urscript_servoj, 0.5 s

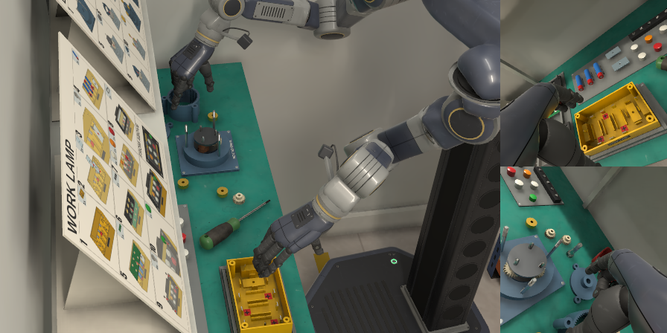R joints 76 43 -70 98 55 -75 -19, 485 -311 883, 0 0 -100, 91 41 0, 62, tips 15 -6 125, 15 100 125, 6 43 74, -10 41 65, -21 39 59. L joints -49 39 76 125 -18 -100 -44, 426 247 939, 0 0 -100, -100 0 0, 96, tips 15 12 123, 21 -106 124, 4 -106 125, -13 -107 122, -28 -104 102. Torso joints 581. Base. Camera 794 1168 2146, -21 -68 -70, -96 27 3
servoj([1.3201, 0.7516, -1.2201, 1.7115, 0.9559, -1.3017, -0.3328]) # right
rq_move(89) # right
set_thumb([0.015, -0.006, 0.125]) # right
set_index([0.015, 0.100, 0.125]) # right
set_middle([0.006, 0.043, 0.074]) # right
set_ring([-0.010, 0.041, 0.065]) # right
set_little([-0.021, 0.039, 0.059]) # right
servoj([-0.8586, 0.6855, 1.3348, 2.1787, -0.3091, -1.7424, -0.7635]) # left
rq_move(0) # left
set_thumb([0.015, 0.012, 0.123]) # left
set_index([0.021, -0.106, 0.124]) # left
set_middle([0.004, -0.106, 0.125]) # left
set_ring([-0.013, -0.107, 0.122]) # left
set_little([-0.028, -0.104, 0.102]) # left
set_torso([0.581])
set_base([0.000, 0.000, 0.0000])

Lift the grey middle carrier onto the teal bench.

servoj([1.1943, 0.7461, -1.2498, 1.8841, 0.8342, -1.3729, -0.0603]) # right
set_thumb([0.015, -0.005, 0.125]) # right
set_index([0.015, 0.100, 0.126]) # right
set_ring([-0.010, 0.040, 0.066]) # right
set_little([-0.020, 0.039, 0.059]) # right
servoj([-0.8578, 0.6863, 1.3336, 2.1791, -0.3099, -1.7435, -0.7638]) # left
set_base([0.000, 0.000, 0.0003])
